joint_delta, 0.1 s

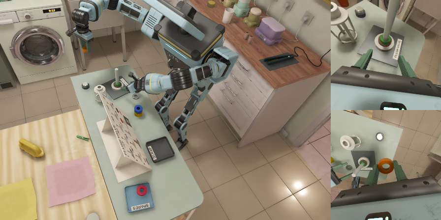R joints -30 121 65 89 106 -95 -161, 515 -412 271, 0 0 -100, 14 -99 0, 40. L joints 133 1 -132 106 -21 -8 -55, 409 -152 82, 6 -77 -64, -100 -6 -1, 72. Torso joints 414. Base. Camera 1104 722 1241, -50 -38 -78, -71 70 11

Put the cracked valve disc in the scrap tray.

R500500500500500500500494 L475481529430485568493500 B500500500
